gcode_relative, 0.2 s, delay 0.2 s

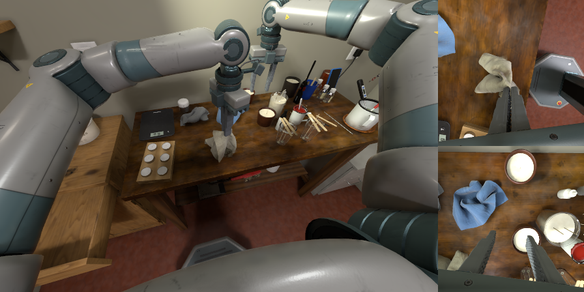R 697 -358 325, 0 0 -100, -14 -99 0, 60. L 475 -136 317, 0 0 -100, -95 -31 0, 3. Base. Head -14 50. Camera 131 -22 676, 61 -16 -77, -25 -97 0

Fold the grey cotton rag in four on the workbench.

T2 G91 G1 X-0.5 Y-1.7 Z-10.4 A0.0 B0.0 C-5.3 S0.0
